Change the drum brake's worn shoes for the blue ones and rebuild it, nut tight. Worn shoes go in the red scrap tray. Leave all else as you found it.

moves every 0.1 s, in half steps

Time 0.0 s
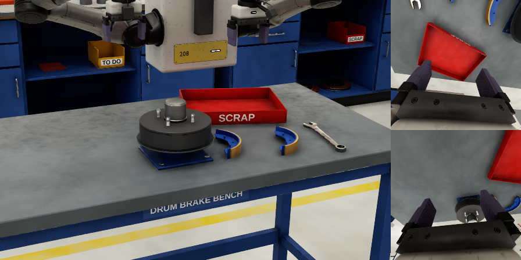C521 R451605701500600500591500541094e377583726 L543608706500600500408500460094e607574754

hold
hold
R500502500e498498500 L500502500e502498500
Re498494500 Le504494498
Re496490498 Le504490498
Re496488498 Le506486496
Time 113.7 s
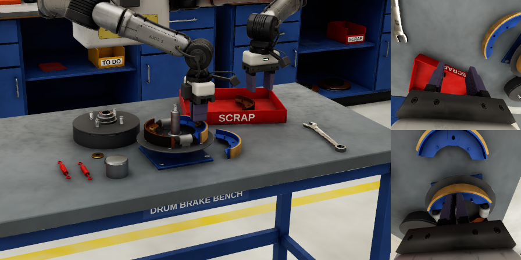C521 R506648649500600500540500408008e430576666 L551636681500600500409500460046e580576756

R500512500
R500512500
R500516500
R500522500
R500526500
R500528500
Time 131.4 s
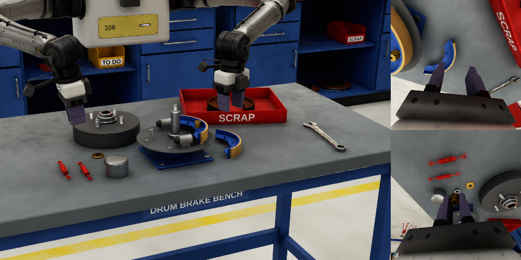C521 R428640620513599506460500592017e356582663 L529647667499600501579500561046e568577737

L513518423498598500500
L510526443498574500500
L508534465500546498500
L505540486500522498500
L502536496
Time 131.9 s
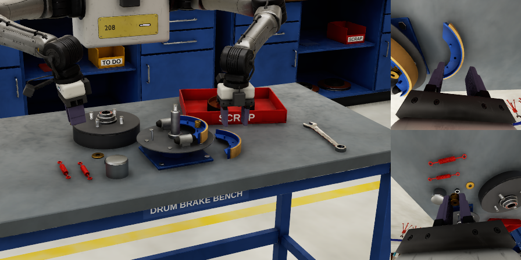C521 R428640620513599506460500592017e356582663 L531655656500600501598500517046e561585729

L500522500
L500508500
hold
hold
hold
L500520500
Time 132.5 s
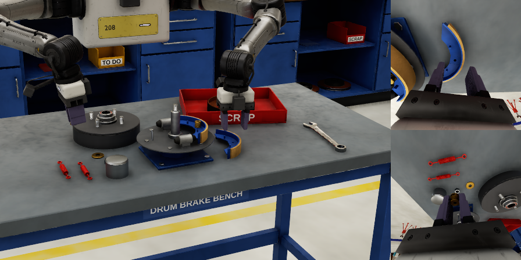C521 R428640620513599506460500592017e356582663 L531657656500600500598500517046e560586729

L500542498
L498554500e489524491
L500548500
L502534500
L500520500
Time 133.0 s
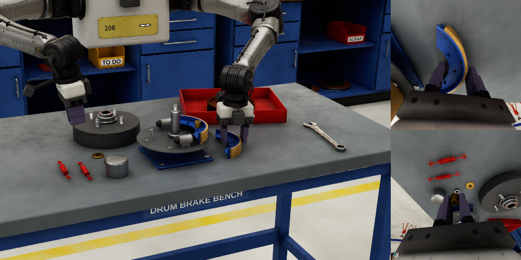C521 R428640620513599506460500592017e356582663 L531668656500600501598500518046e558592727

hold
hold
L500500500
L500500500500500500460
L500500500500500500460
L500500500500500500460
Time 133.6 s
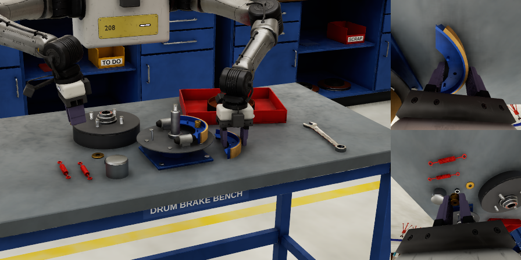C521 R428640620513599506460500592017e356582663 L531669656500600500598500518043e558593727

L500500500500500500460
L500500500500500500464
hold
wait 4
L500476500
L500448500
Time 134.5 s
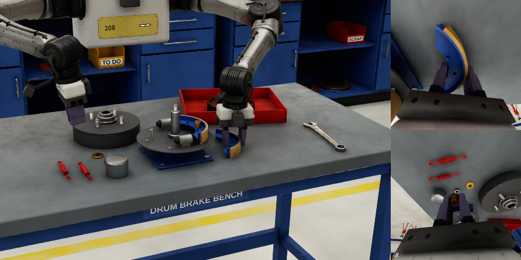C521 R428640620513599506460500592017e356582663 L531668656500600500598500518036e559592727

L498418496498498500500
Re502500500 L496398494500490500500e508442505
L483382491500466500500e498432498
L467378488500438500500e487430493
L453392481500414500500e473438482
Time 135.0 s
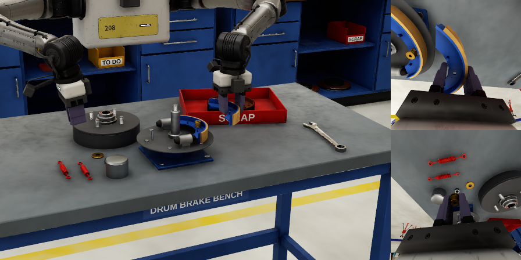C521 R428640620513599506460500592017e356582663 L529644655500600500594500534036e559577728

L442414478500398502500e464446478
L434436475500390502500e454456471
L432452475500386500500e447466466
L432468473500386500500e446474468
L432480473500386500500e444480468
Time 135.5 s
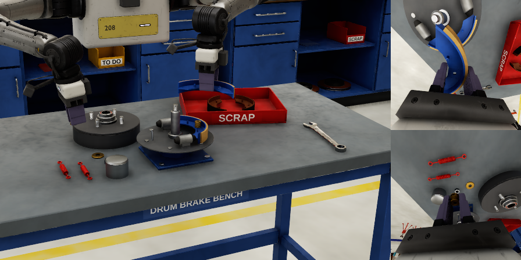C521 R428640620513599506460500592017e356582663 L511625648500600500516500599036e547566721

L430492473500386500500e440486468
L430498475500386500500e438490468
L430506475498386500500e436494468
L432512473498386500500e434500471
L432520473500386500500e430508471
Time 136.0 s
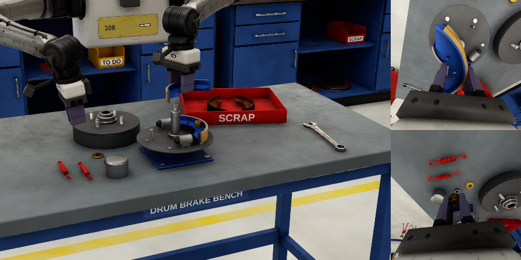C521 R428640620513599506460500592017e356582663 L494625642500600500429501570036e530564712

L434528475500386502500e430512473
L436536476500386500500
L440542478500390500500
L455552483498416500500
L471558488498446500500
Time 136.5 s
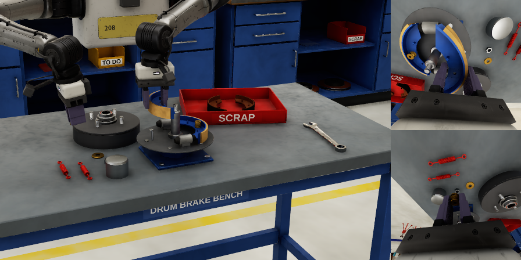C521 R428640620512599506460500592017e356582663 L476636636500600500404500472036e513571706

L488554495500474500500e477530492
L498542498
L502522500
hold
L500498500
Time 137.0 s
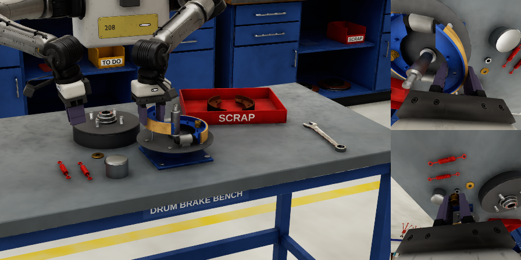C521 R428640620513599506460500592017e356582663 L475645635500600500408500461036e510576705

hold
hold
hold
L500498500500498500500
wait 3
L502504498
L502508498
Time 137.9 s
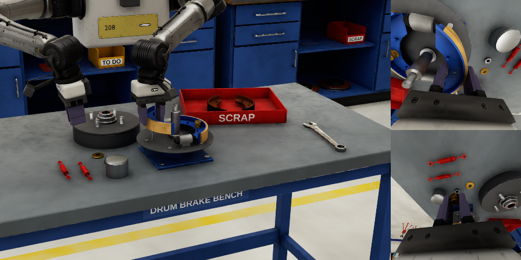C521 R428640620513599506460500592017e356582663 L475645635500600500408500460036e510577705

L500512498
L500510500
L500510500
L500508500
L500508498
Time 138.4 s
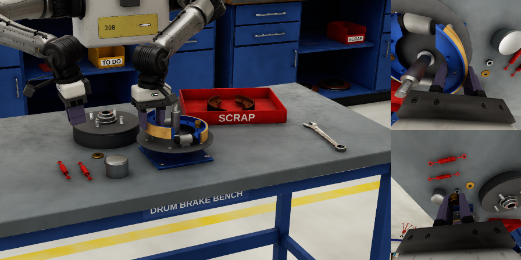C521 R428640620513599506460500592017e356582663 L475649635500600500408500460036e510579705

L500510498
L500510500
L500510500
L500508500
L500510500
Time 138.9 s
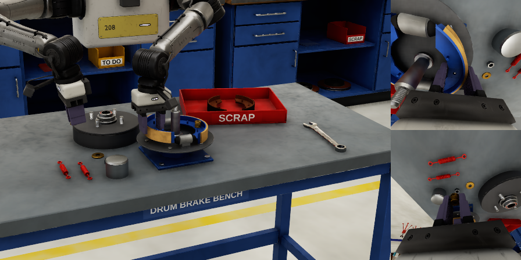C521 R428640620513599506460500592017e356582663 L475651635500600500408500460036e509581705

L500510500e504516500
L500510500
L500510500
L500514500
L500516500
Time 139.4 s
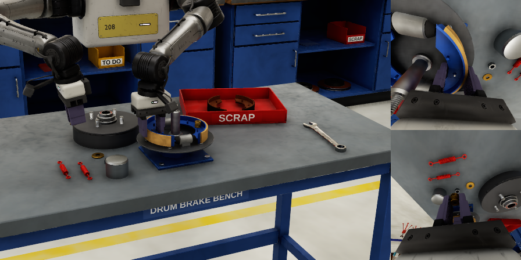C521 R428640620513599506460500592017e356581663 L475654635500600502408501460036e509584705

hold
L500506502
hold
hold
L500498500500500500500
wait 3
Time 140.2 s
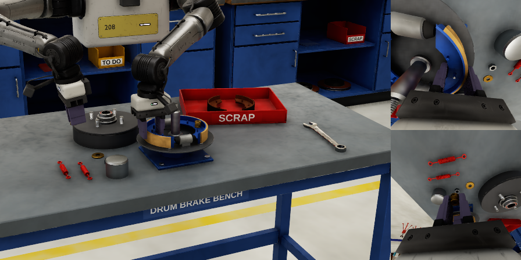C521 R428640620513599506460500592017e356581663 L474655635501600500408501460036e509584705

L500500500500500500510
hold
hold
hold
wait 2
L500496500
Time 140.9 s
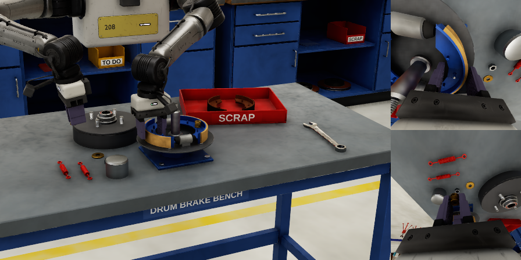C521 R428640620513599506460500592017e356581663 L474655635501600500408501460046e509584705

L500478500
L502456500
L502432500
R506500502 L504412502502500502500
R523496506 L509394507e519432511
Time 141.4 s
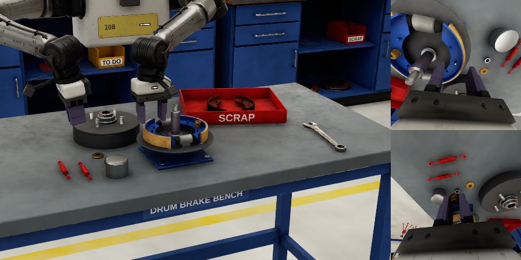C521 R428640620513599506460500592017e356581662 L475644635501600499408500460046e512576705

R545490515 L517388517e529420518
R572484523 L534388530e548416527
R590484530 L547400543
R605482537 L564422558
R611484538e581490484 L575444571
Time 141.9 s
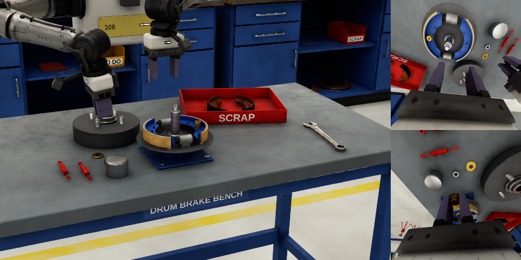C521 R448636626513599506460500592017e369580659 L485614644500600500408500460046e526556713

R615486540e589486488 L586470578500500500500
R611492538e592492492 L590492582e601468569
R597502533e582500496 L590512584e597482571
R574512525 L588524584e591494572
R545526515 L588534584e587504574
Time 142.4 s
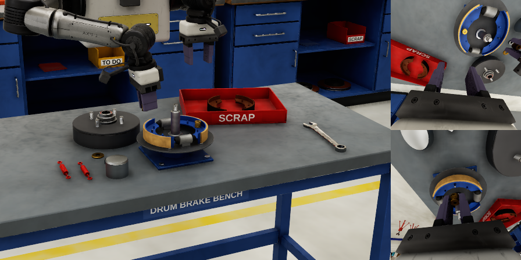C521 R474635635512599506460500592017e391579656 L508612665500600499408500460046e553549731

R521534509 L586538580e581510575
R506538504 L584544578e573514575
R500536500 L580546577
R500520500 L573542567
R500506500 L562536556
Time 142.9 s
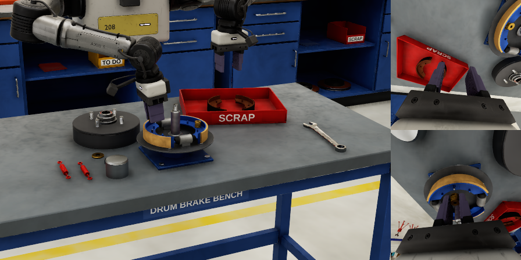C521 R477644636513599506460500592017e394583656 L529623685500600500408500460046e572553751

L545528541
L528520528
L513510513
hold
hold
hold
